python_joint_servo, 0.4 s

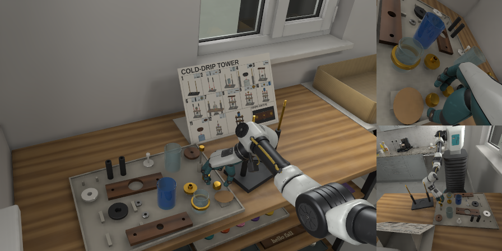R joints 50 5 44 38 -71 -62, 642 -182 41, 3 4 -100, 60 80 5, 42, tips 15 18 125, 23 75 125, 7 75 125, -10 41 66, -22 39 60. Torso joints 372. Base. Camera 23 262 825, 71 -37 -60, -44 -90 4
arm.servo_j([0.866, 0.085, 0.762, 0.659, -1.238, -1.078])
arm.gripper.move(0.042)
arm.move_thumb(0.015, 0.018, 0.125)
arm.move_index(0.023, 0.075, 0.125)
arm.move_middle(0.007, 0.075, 0.125)
arm.move_ring(-0.010, 0.041, 0.066)
arm.move_little(-0.022, 0.039, 0.060)
torso.move(0.372)
base.move(0.000, 0.000, 0.000)

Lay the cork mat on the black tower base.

arm.servo_j([0.899, 0.087, 0.670, 0.679, -1.197, -1.130])
arm.gripper.move(0.040)
arm.move_thumb(0.015, 0.019, 0.125)
arm.move_index(0.023, 0.074, 0.125)
arm.move_middle(0.007, 0.074, 0.125)
base.move(0.000, 0.000, -0.001)
